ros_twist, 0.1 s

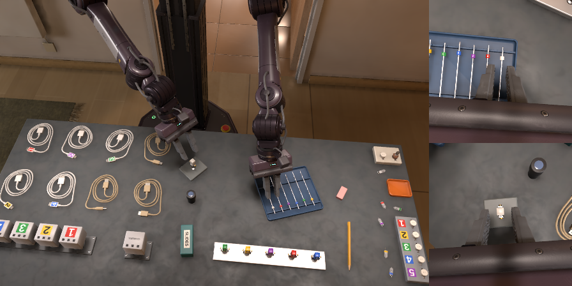R 452 163 829, 29 40 -87, 81 -59 0, 30. L 519 421 791, 45 21 -87, 42 -91 0, 16. Camera 1034 361 1749, -56 -12 -82, -20 98 -1

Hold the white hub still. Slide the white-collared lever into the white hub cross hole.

right_twist: {linear: {x: 0.000, y: 0.000, z: -0.010}, angular: {x: 0.00, y: 0.00, z: 0.00}}
right_gripper: {position: 0.030}
left_twist: {linear: {x: -0.001, y: -0.004, z: -0.007}, angular: {x: 0.00, y: 0.00, z: 0.00}}
left_gripper: {position: 0.015}
